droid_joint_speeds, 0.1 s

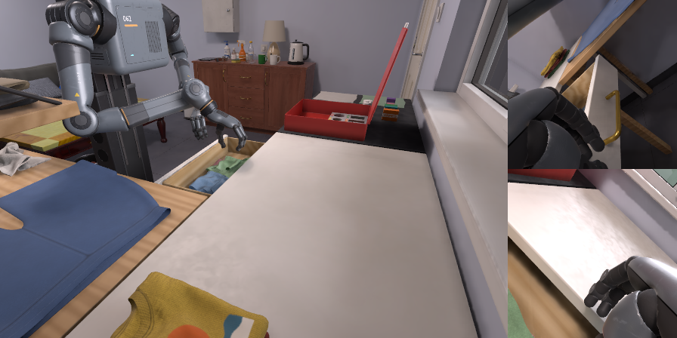R joints 6 24 -47 115 -7 -70 46, 484 -47 811, 6 2 -100, 98 19 6, 45, tips 17 16 123, 26 78 125, 6 77 125, -15 78 121. L joints -36 57 -38 138 35 -21 -40, 253 109 755, 27 -18 -95, -29 92 -26, 10, tips 16 -33 124, 25 -60 125, 6 -61 125, -14 -61 121. Torso joints 662. Base. Camera 900 -874 1199, -33 82 -47, 93 37 0

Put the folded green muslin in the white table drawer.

[-0.04, -0.33, -0.24, -0.36, -0.43, -0.09, 0.36, 0.52, 0.000, 0.000, 0.000, 0.000, 0.000, 0.000, 0.000, 0.009, 0.000, 0.000, 0.000, 0.000, 0.08, -0.09, -0.14, -0.30, 0.06, 0.26, -0.10, 0.89, 0.000, 0.000, 0.000, 0.000, 0.000, 0.000, 0.000, 0.000, 0.000, 0.000, 0.000, 0.000, -0.001, 0.000, 0.000, 0.00]
